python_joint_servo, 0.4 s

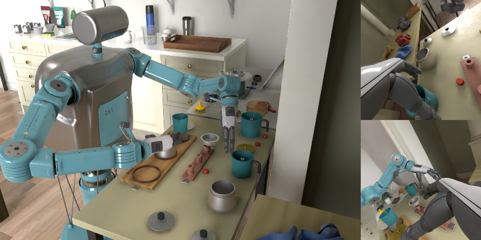R joints 67 68 -68 114 146 -34 1, 444 -119 188, -41 86 -31, 90 44 1, 92, tips 15 -7 125, 24 100 126, 6 100 125. L joints 78 13 -46 69 67 -79 -24, 628 41 125, -1 -1 -100, -45 89 0, 96, tips 15 11 123, 24 -104 124, 7 -104 125. Torso joints 218. Base. Camera 937 -996 740, -39 81 -44, 90 43 -2
right.servo_j([1.174, 1.182, -1.194, 1.988, 2.548, -0.589, 0.020])
right.gripper.move(0.092)
right.move_thumb(0.015, -0.007, 0.125)
right.move_index(0.024, 0.100, 0.126)
right.move_middle(0.006, 0.100, 0.125)
left.servo_j([1.353, 0.224, -0.801, 1.197, 1.162, -1.373, -0.412])
left.gripper.move(0.096)
left.move_thumb(0.015, 0.011, 0.123)
left.move_index(0.024, -0.104, 0.124)
left.move_middle(0.007, -0.104, 0.125)
torso.move(0.218)
base.move(0.000, 0.000, 0.000)

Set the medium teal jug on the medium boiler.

right.gripper.move(0.091)
left.servo_j([1.507, 0.049, -0.777, 0.665, 1.169, -1.254, -0.662])
left.move_index(0.024, -0.105, 0.124)
left.move_middle(0.007, -0.105, 0.125)
